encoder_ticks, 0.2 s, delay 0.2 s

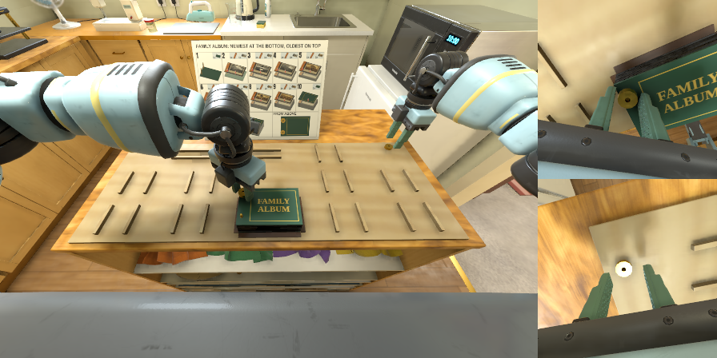R joints 113 37 -84 47 -95 93 -81, 648 -411 53, -2 -2 -100, -100 -1 3, 42. L joints 125 25 -99 111 -84 83 -131, 430 64 71, 1 0 -100, -59 -81 -1, 31. Torso joints 416. Base. Head 0 52. Camera 184 0 436, 62 0 -79, 0 -100 0
3330,2467,1091,2578,962,3105,1124,42,3471,2331,926,3309,1092,2990,557,31,416,0,0,2048,2049,2639

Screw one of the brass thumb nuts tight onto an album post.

3329,2467,1091,2577,962,3104,1123,42,3488,2328,906,3309,1103,2971,1159,31,416,0,0,2048,2047,2638
